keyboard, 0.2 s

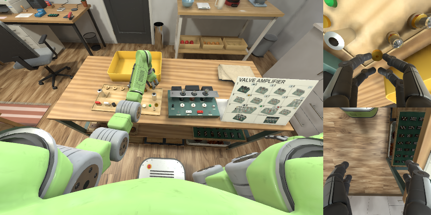R 600 594 92, 0 100 0, 1 0 100, 126, tips 18 -74 147, 18 74 147, -18 74 147, -18 -74 147. L -69 616 570, 12 98 13, -71 0 71, 22, tips 18 19 147, 18 -19 147, -18 -10 144, -18 10 143. Base. Camera 1462, 0 86 52, 100 0 0

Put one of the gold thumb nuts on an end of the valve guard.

L> x14 thumb 0 1 1 index 0 -3 1 middle 0 -1 1 ring 0 1 1
